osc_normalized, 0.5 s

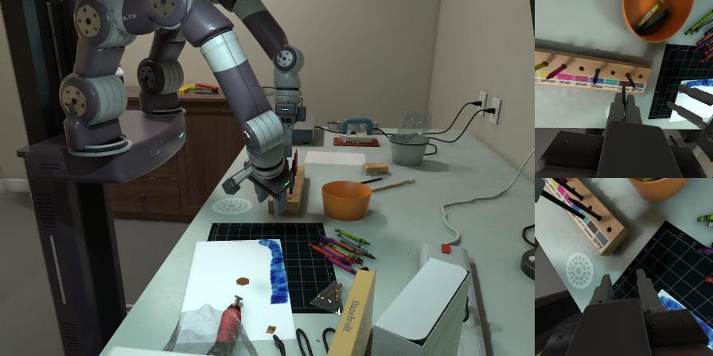R 427 -157 68, 0 54 -84, 80 -51 -33, 41. L 444 -2 137, -1 -16 -99, 0 -99 16, 7. Base. Camera 539 -1031 442, -13 93 -34, 99 13 -1

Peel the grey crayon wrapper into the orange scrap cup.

[0.149, -0.036, -0.006, -0.182, 0.262, -0.463, 0.07, 0.089, 0.062, 0.006, 0.212, -0.010, -0.002, 0.91, 0.000, 0.000, 0.000]
